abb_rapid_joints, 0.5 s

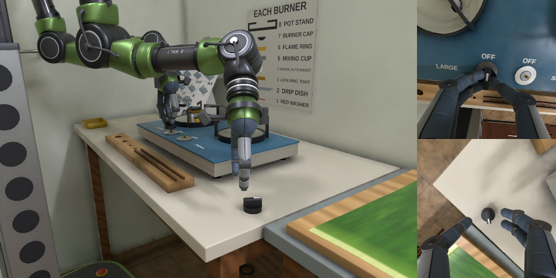R joints 68 -1 93 -37 -77 -109, 170 -618 897, 0 0 -100, 71 70 0, 50, tips 0 -34 145, 12 33 147, -12 33 147. L joints -55 6 90 29 -68 131, 311 -192 926, 0 1 -100, -17 -99 -1, 7, tips 0 12 145, 12 -11 146, -12 -12 146. Torso joints 782. Base. Camera -264 -991 1131, 65 71 -27, 73 -69 -3
T_ROB_R: MoveAbsJ [68.1,-1.2,92.9,-37.5,-77.1,-109.0], vmax, fine, tool0;
T_ROB_R: g_MoveTo 50.2;
T_ROB_R: Set_thumb [0.0,-34.2,145.3];
T_ROB_R: Set_index [11.5,33.1,146.5];
T_ROB_R: Set_middle [-11.5,33.0,146.6];
T_ROB_L: MoveAbsJ [-54.8,5.8,89.7,29.1,-67.8,130.8], vmax, fine, tool0;
T_ROB_L: g_MoveTo 6.7;
T_ROB_L: Set_thumb [0.0,12.2,145.2];
T_ROB_L: Set_index [11.5,-11.3,146.5];
T_ROB_L: Set_middle [-11.5,-11.9,146.1];
Set_torso [782.4];
Set_base [0.0,0.0,0.0];

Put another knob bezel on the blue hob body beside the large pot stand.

T_ROB_R: g_MoveTo 50.7;
T_ROB_R: Set_thumb [0.0,-34.5,145.3];
T_ROB_R: Set_index [11.5,33.4,146.5];
T_ROB_L: MoveAbsJ [-54.7,5.9,87.6,29.5,-66.0,129.6], vmax, fine, tool0;
T_ROB_L: g_MoveTo 0.0;
T_ROB_L: Set_thumb [0.0,-1.3,139.1];
T_ROB_L: Set_index [11.5,1.3,141.5];
T_ROB_L: Set_middle [-11.5,-1.2,141.6];
Set_base [0.0,0.1,0.0];
